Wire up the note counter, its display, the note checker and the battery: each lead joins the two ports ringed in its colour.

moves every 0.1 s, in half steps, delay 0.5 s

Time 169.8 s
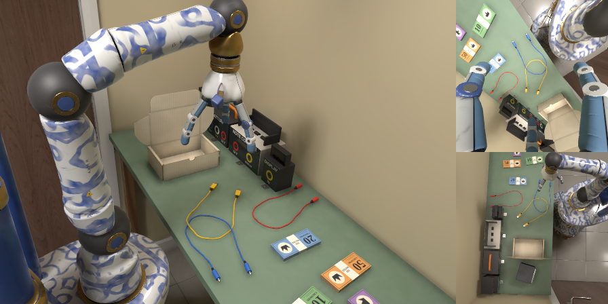C531 R504597430500600501420500560142t500418647i571541647m429541647e437561392

hold
B501504500
B503513500
B505525500
B507537500
B509546500
B511552500
B511554501
B511554501
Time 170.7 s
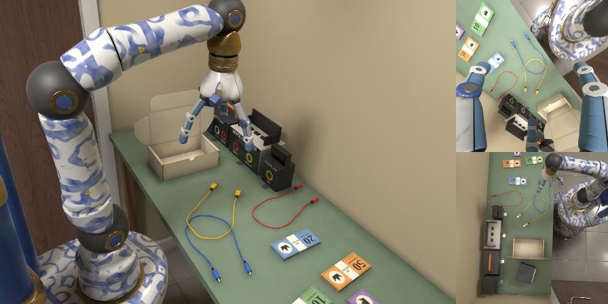C531 R502597432500600501420499560142t500418647i571541647m429541647e436561394

B510549500
B509542500
B506532500
B504520500
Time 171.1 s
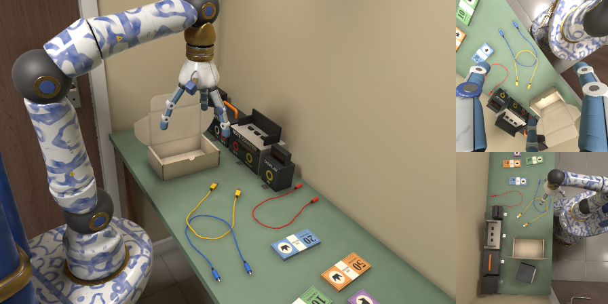C531 R487597450500600501420500560142t500418647i571541647m429541647e420561412

hold
hold
hold
hold
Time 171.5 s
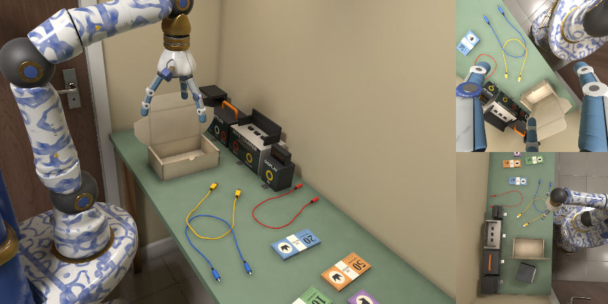C531 R476597463500600501420500560142t500418647i571541647m429541647e410561424

hold
hold
hold
hold
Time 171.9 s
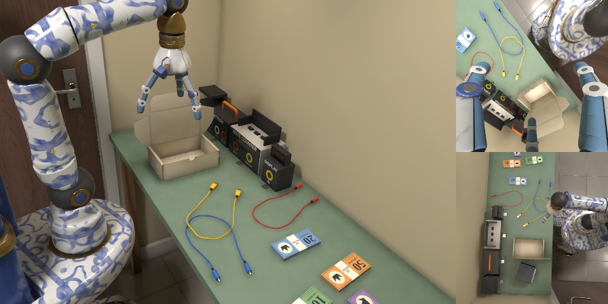C531 R474597465500600501420500560142t500418647i571541647m429541647e406561427

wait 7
R501512513500508500500t500504500i497498500m503498500
R502526526500516500500t500509500i492495500m508495500
R501538539500524500500t500512500i490494500m510494500
R503546547500530500500t500510500i491495500m509495500
R503552554500534500500t500507500i491495500m509495500
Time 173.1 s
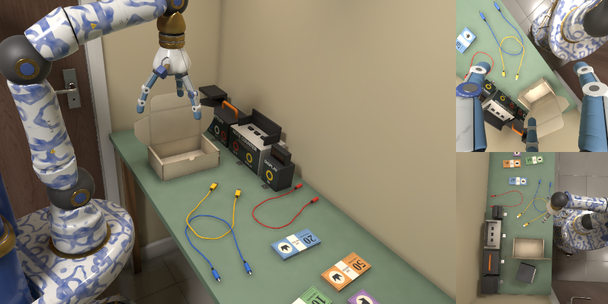C531 R474597465500600501420500560142t500418647i571541647m429541647e406561427

R503556557500536500500t500505500i491495500m509495500
R503556557501536498500t500505500i491495500m509495500
R503556557501536498500t500506500i491495500m509495500
R503556557501536498500t500507500i497498500m503498500
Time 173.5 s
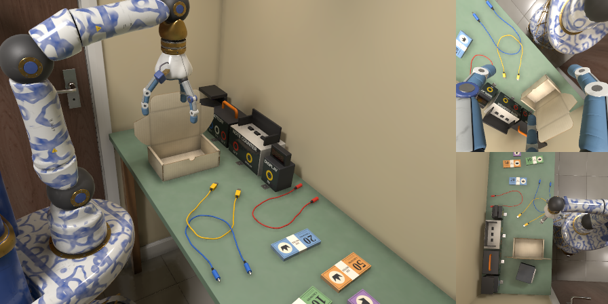C531 R474604472500600500431500572123t500430647i560535647m440535647e407561429

R501556556500538500500t500508500i497498500m503498500
R501556556502538501500t500501500m501500500
R503556557503536499500t500506500i485492499m515492499
R503554554501536498500t500499500i499500500m501500500
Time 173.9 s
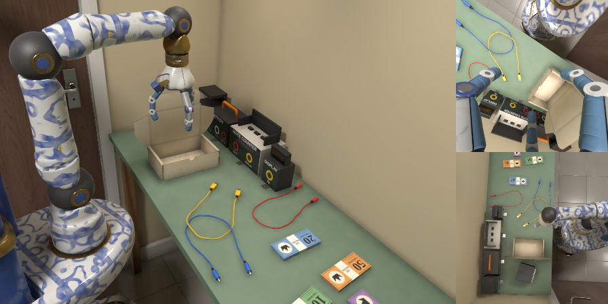C531 R475615483500600500449500586105t500436647i551529647m449529647e410561433

R503552554501538498500t500504500i501501500m499500500
R503554554501538498500
R502554552502536501500
R501554553502536501500
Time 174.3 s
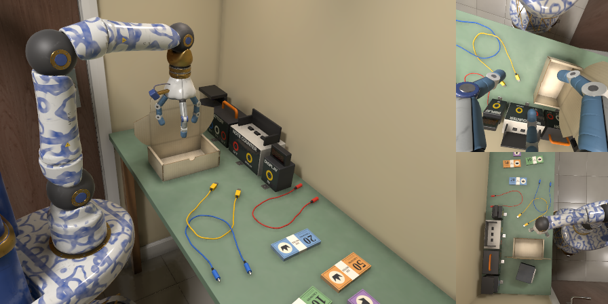C531 R475627495499600500475500597095t500443647i547527647m453527647e415561438

R502552552501538498500
R501552553501538498500
R500550550501536498500
R503548547503534499500
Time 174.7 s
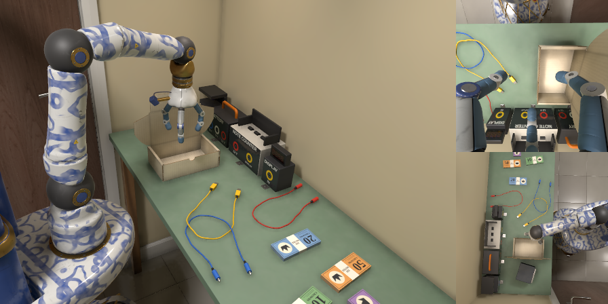C531 R476640508500600499505501600089t500447647i545526647m455526647e423562448

R500544543503530499500
R501540539502522501500
R500534533500514500500
R501520520500508500500
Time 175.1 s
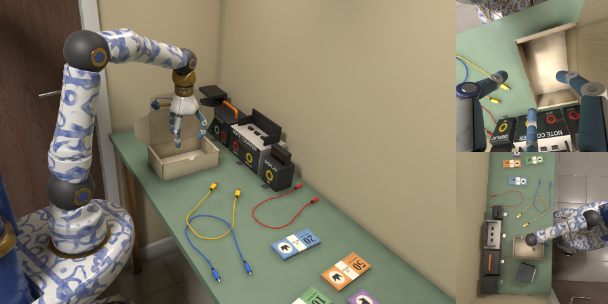C531 R476651519500600499532501595090t500447647i545527647m454526647e429565457

R500506507
hold
hold
R501526491
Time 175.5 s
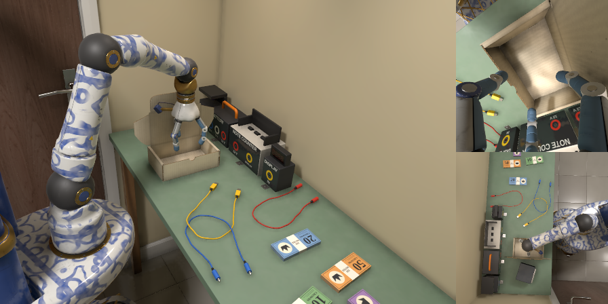C531 R476659526500600500546501589090t500447647i545527647m454526647e432567463

R503554485
R502572489
R501572496t500496500i504502500m497502500
R498564499t500491500i508505500m492505500
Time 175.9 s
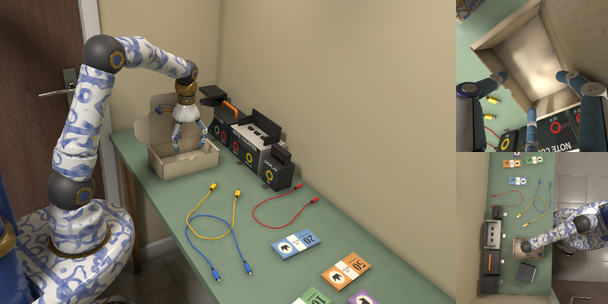C531 R476661528500600500549500587090t500447647i545527647m454526647e433569466

R500548500t500497500i503501500m497502500
R500528500t500495499i505503499m495503499
Rt500491499i508504499m492505499
Rt500485500i513507500m487508500
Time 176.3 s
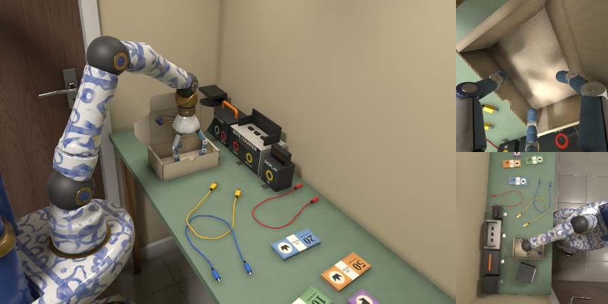C531 R476674526500600499548501587091t500446647i546527647m454526647e436571469

Rt500487500i514508500m486508500
Rt500490500
Rt500494500
hold
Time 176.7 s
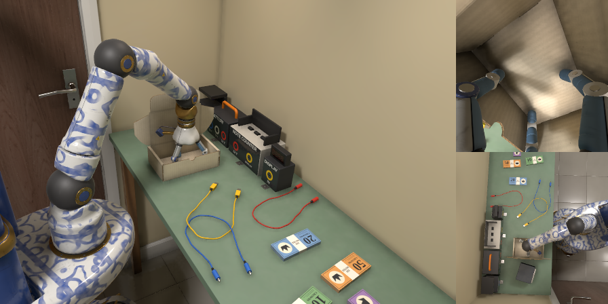C531 R476681526500600500549501587104t500440647i552530647m448530647e438572471

Rt500497499i504502499
Rm498500500
Ri504503498m498500499
R500492500t500497499i504504498
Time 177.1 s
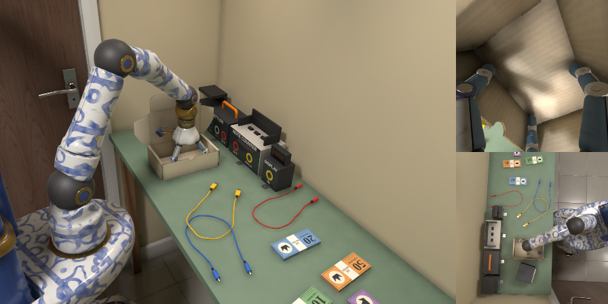C531 R476681526500600500549500587134t500425647i565537647m435538647e438572471

R500484500
R500472500t500497498i505504497
R500464500
R500460500i506505497m498500500
R500464500t500497499
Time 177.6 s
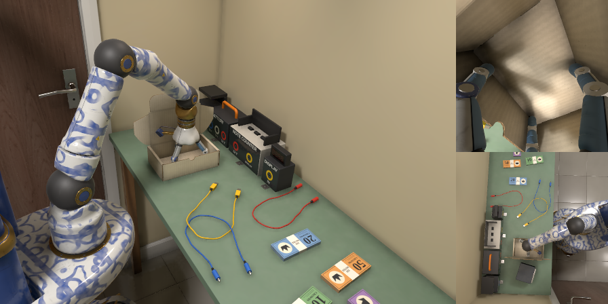C531 R476681526500600500549500587136t500424647i565537648m433539647e438572471

R500478500i507506497
hold
Rt500496500i507506497
hold
